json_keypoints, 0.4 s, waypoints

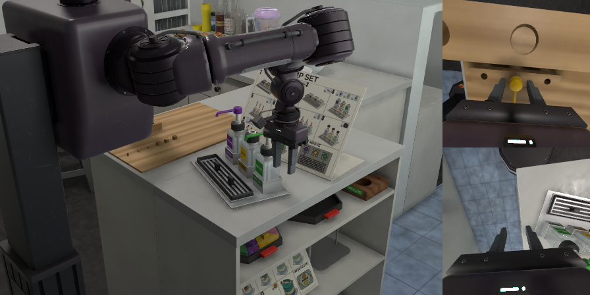R 491 -155 160, 0 0 -100, 4 100 0, 40. L 502 559 62, 0 4 -100, 100 -1 0, 46. Base. Camera -426 -934 783, 60 67 -43, 74 -67 -1
{"right": {"points": [490.5, -155.0, 279.5, 489.4, -185.4, 159.6, 491.8, -125.0, 159.5]}, "left": {"points": [501.9, 553.7, 181.4, 534.8, 558.5, 61.5, 468.7, 558.9, 61.5]}, "base": [0.0, 0.0, 0.000]}

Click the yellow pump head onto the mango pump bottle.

{"right": {"points": [490.1, -154.2, 279.6, 489.3, -185.5, 159.9, 491.7, -125.2, 159.3]}, "left": {"points": [501.8, 553.6, 181.5, 511.8, 558.8, 61.6, 491.7, 558.8, 61.6]}, "base": [0.1, 0.2, 0.000]}
